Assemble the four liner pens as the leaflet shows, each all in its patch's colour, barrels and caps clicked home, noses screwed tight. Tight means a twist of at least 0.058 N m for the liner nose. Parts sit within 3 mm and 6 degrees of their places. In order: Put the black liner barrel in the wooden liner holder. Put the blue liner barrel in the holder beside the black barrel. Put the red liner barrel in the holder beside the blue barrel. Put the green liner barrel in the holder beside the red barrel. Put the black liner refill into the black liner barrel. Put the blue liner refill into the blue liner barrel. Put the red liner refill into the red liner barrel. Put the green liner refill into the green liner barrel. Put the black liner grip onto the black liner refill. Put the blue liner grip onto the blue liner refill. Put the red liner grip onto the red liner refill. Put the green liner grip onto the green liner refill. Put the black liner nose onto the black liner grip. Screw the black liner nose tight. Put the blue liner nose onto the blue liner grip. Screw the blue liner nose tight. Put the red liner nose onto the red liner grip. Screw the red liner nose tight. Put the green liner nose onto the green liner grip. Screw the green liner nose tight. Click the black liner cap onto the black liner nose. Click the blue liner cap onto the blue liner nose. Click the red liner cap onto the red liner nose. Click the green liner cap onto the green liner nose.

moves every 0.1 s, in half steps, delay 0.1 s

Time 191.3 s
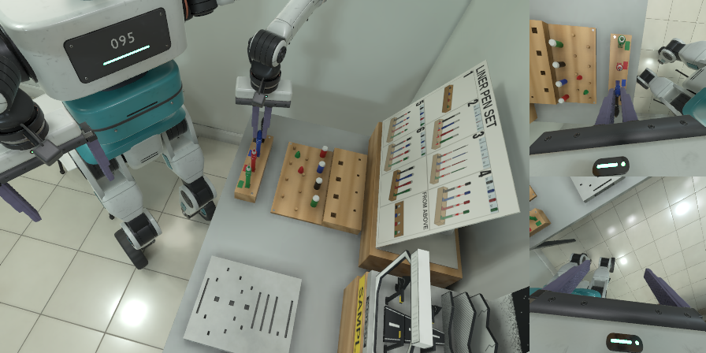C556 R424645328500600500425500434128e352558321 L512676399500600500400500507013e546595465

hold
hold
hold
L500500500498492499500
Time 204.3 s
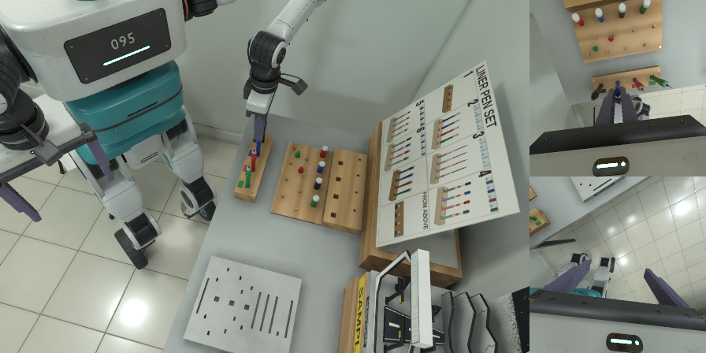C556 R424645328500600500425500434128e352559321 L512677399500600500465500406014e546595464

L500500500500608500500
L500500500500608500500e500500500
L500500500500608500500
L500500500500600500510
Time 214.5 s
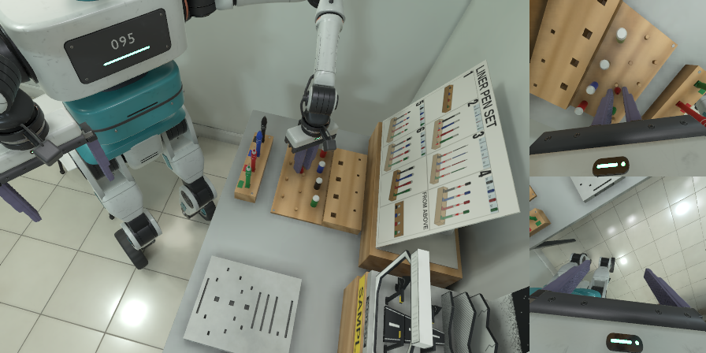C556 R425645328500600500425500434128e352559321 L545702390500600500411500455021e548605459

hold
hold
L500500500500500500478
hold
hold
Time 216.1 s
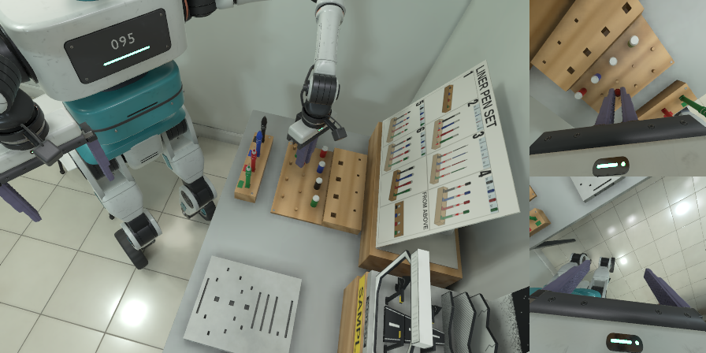C556 R425645328500600500425500434128e352559321 L544693390500600499432500427013e547603462

L466462490502404501500e499482490
L460464489500402500500e499482490
L460464489500404500500e499482487
L460464489499404502500e497478489
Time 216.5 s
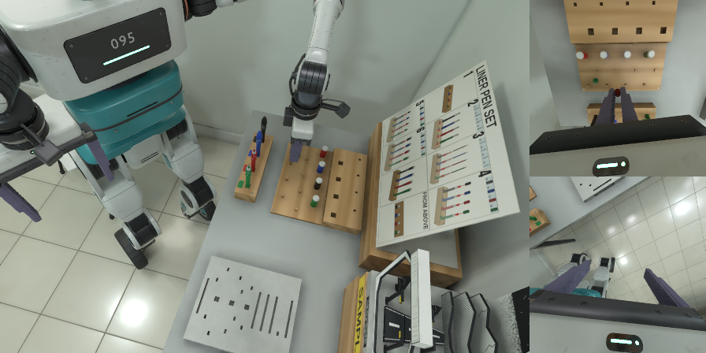C556 R425645328500600500425500434128e352558321 L536684388501600500499500400013e547598460

L460464489499402502500
L458462488500402500500
L460464489500404500500
L460464489499404502500
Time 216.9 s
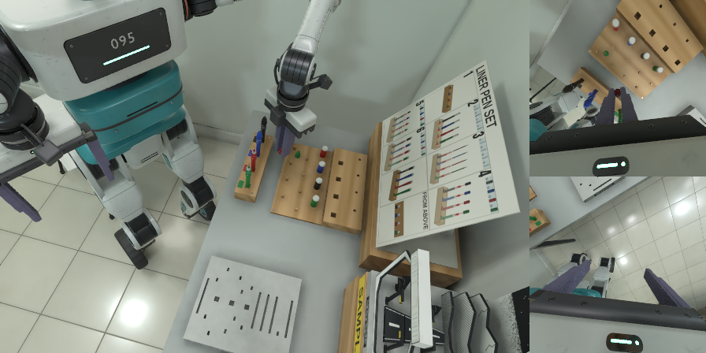C556 R424645328500600500425500434128e352558321 L527675385501600500567499426013e546593457

L459466491499402502500e493472481
L457470494502402501500e493466481
L454480502502404501500e493474484
L455490507500408500500e495480490
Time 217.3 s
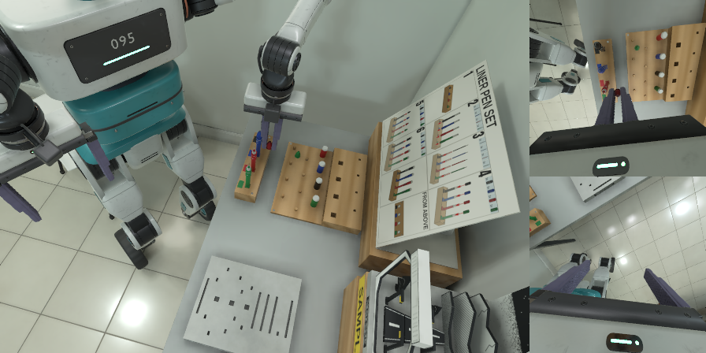C556 R424645328500600500425500434128e352558321 L517669384500600500600500491013e545587453

L460498511499430502500e496486495
L466502512499458502500
L480502509500480500500
hold
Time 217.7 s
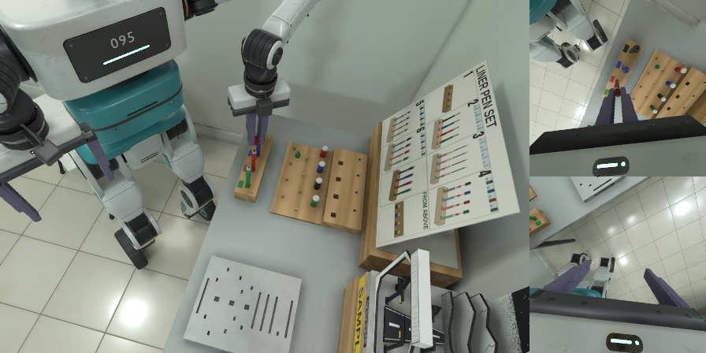C556 R424645328500600500425500434128e352558321 L509668386500600500593500536013e544584451

hold
hold
L501514494
L502528489
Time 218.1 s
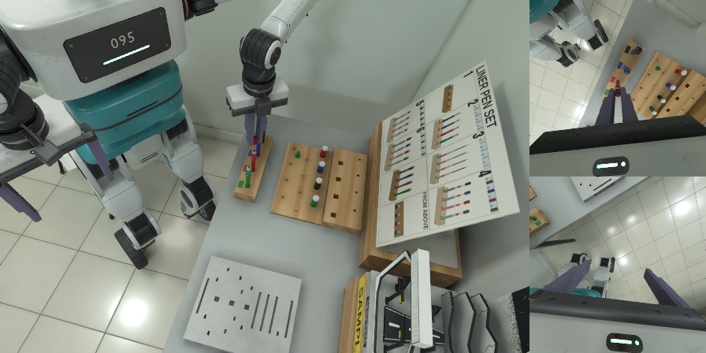C556 R424645328500600500425500434128e352558321 L509668386500600500593500537013e544584451

L503532492
L502526497
L500518500
L500512500
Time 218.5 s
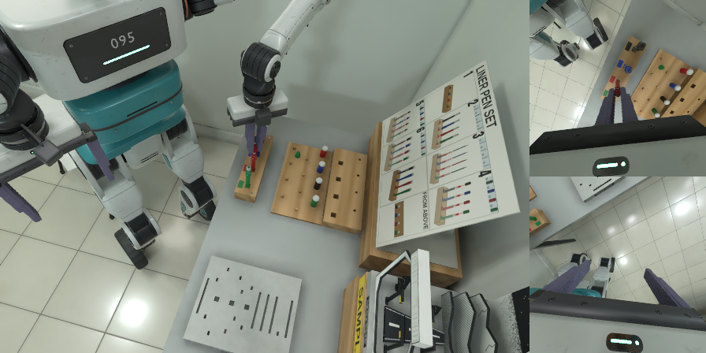C556 R425645328500600500425500434128e352558321 L509675385500600500593500537013e545586448

L500508500
hold
hold
L500502500500546500500
L500502500500590500500e502506501
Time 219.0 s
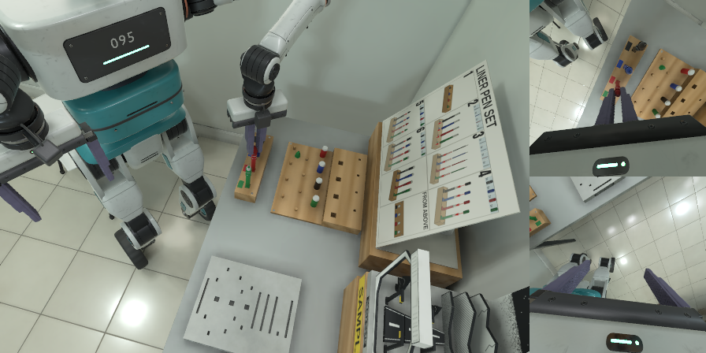C556 R424645328500600500425500434128e352558321 L509676385500600500593500537013e545587447

L500502500500604500500
L500502500500608500500
L500502500500608500500e502506504
L500502500500608500500
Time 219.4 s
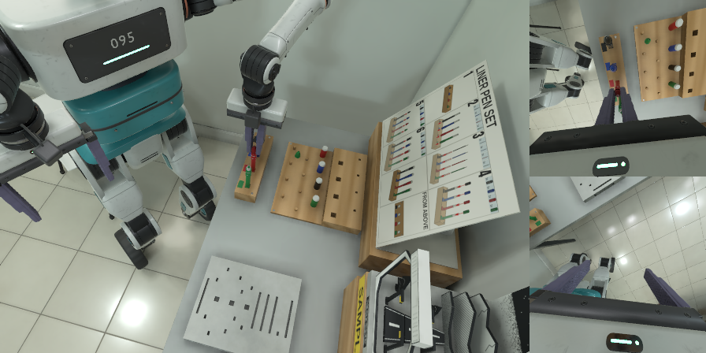C556 R424645328500600500425500434128e352558321 L509676385500600500593500464013e545589448

L500502500500608500500
L500502500500606500500e502506501
L500502500500606500500
L500502500500608500500
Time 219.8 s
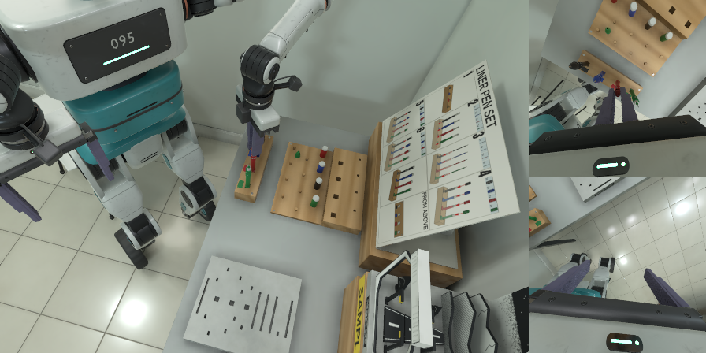C556 R425645328500600500425500434128e352558321 L509676385500600500537500407013e546590448

L501502498500608500500e502506501
L501502498500606500500
L500502500500606500500
L500502500500606500500e500502500
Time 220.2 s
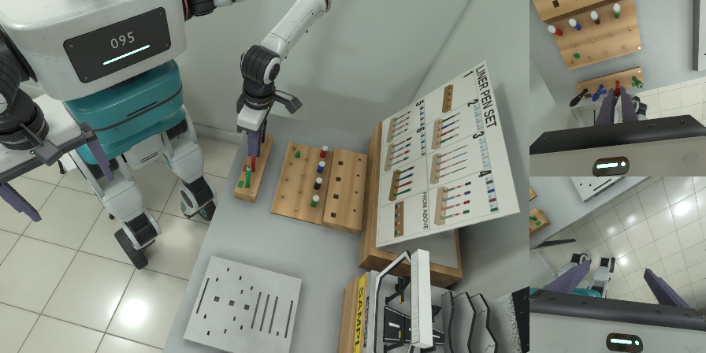C556 R424645328500600500425500434128e352558321 L509676385500600500457500410013e546592448

L500502500500606500500
L500502500500608500500
L502502501500606500500
L502502501500598500510e500504500
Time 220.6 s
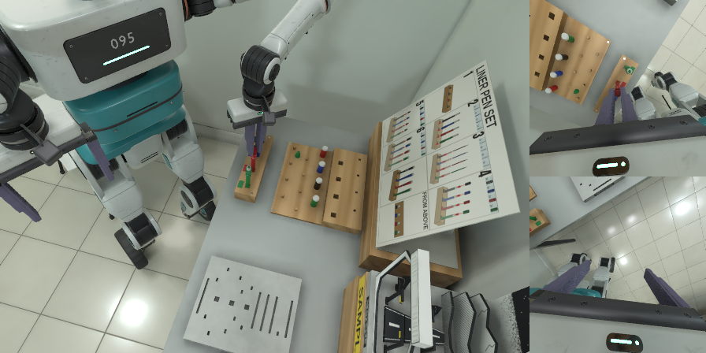C556 R424645328500600500425500434128e352558321 L509676385500600500405500470013e546593448

L500502500500562500507
hold
hold
L500500500500492500500
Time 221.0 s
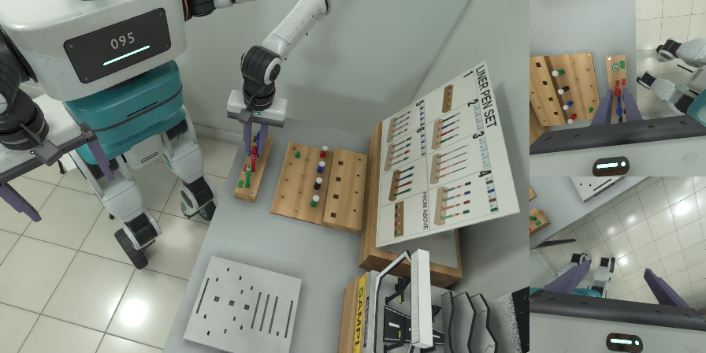C556 R424645328500600500425500434128e352558321 L509676385500600500401500517023e547594449

L500500500500454500500
L500500500500412500500
L500500500500394500500e498492499
L500500500500392500500
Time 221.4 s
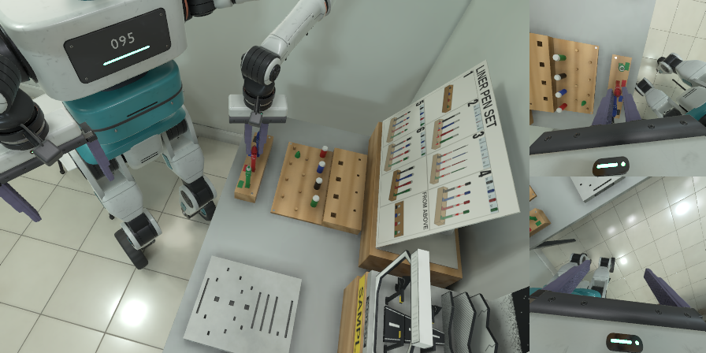C556 R425645328500600500425500434128e352558321 L509676385500600500402500482020e547594449

L500500500500392500500
L501500498500392500500e498492499
L501500498500392500500
L500500500500392500500
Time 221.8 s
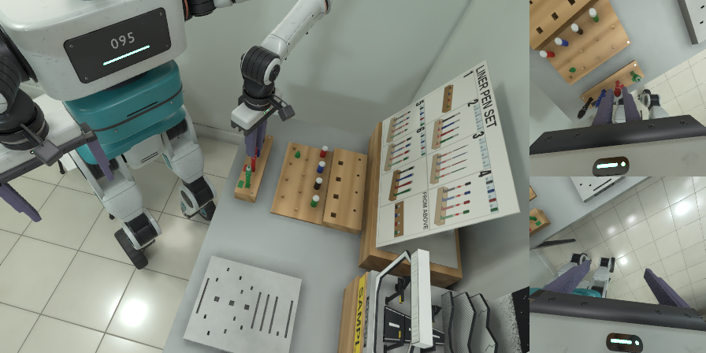C556 R425645328500600500425500434128e352558321 L509676385500600500447500415020e546592448

L499500502500392500500e498494499
L500500500500392500500
L500500500500392500500e499490502
L500500500500392500500
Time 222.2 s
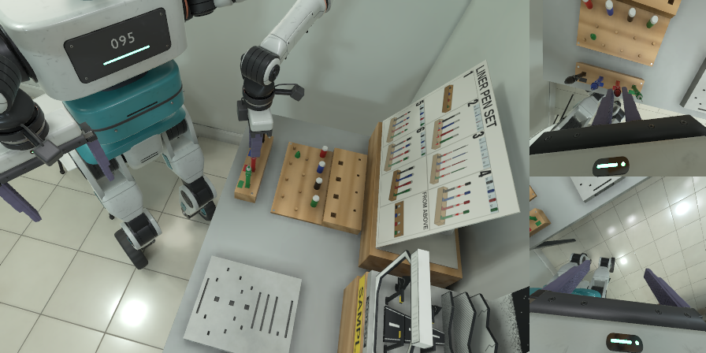C556 R425645328500600500425500434128e352558321 L509676385500600500528500404020e546591448

L500500500500392500500
L500500500500392500500e497490501
L500500500500392500500
L500498500498392499500
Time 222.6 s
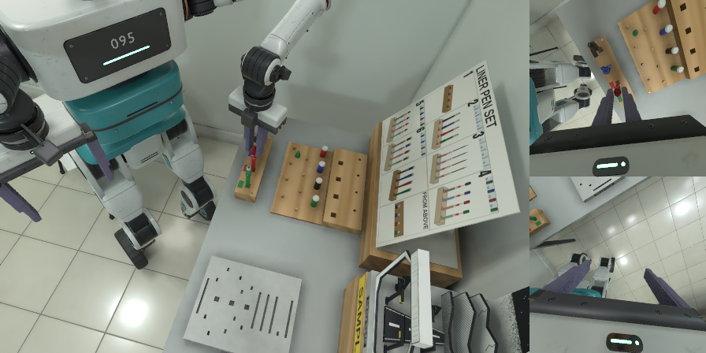C556 R424645328500600500425500434128e352558321 L509676385500600501590500456020e545589448

L500500500500392500500e499490502
L500500500500392500500
L500500500500392500500
L500500500500392500500e497490498
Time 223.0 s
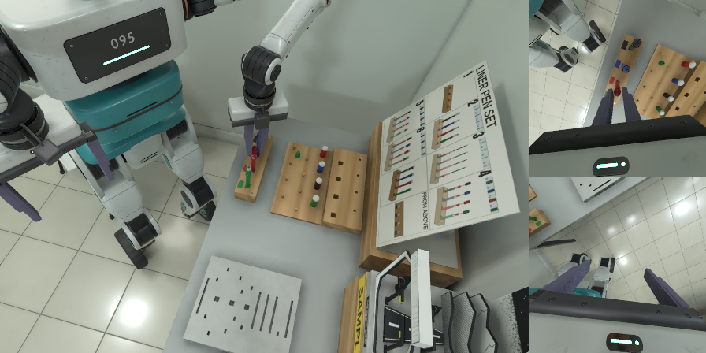C556 R425645328500600500425500434128e352558321 L509676385500600500593500537020e545587447

L500500500500392500500
L500500500500392500500
L500500500500392500500e495488497
L500500500500392500500
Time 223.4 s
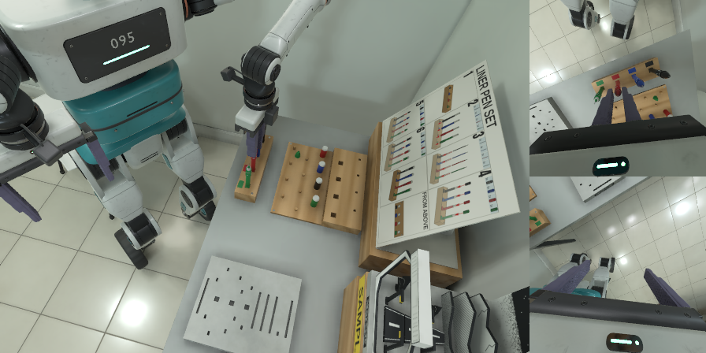C556 R424645328500600500425500434128e352558321 L509676385500600500535500594020e544586447

L500500500500392500500
L500500500500400500500
L500500500500438500500e494490494
hold
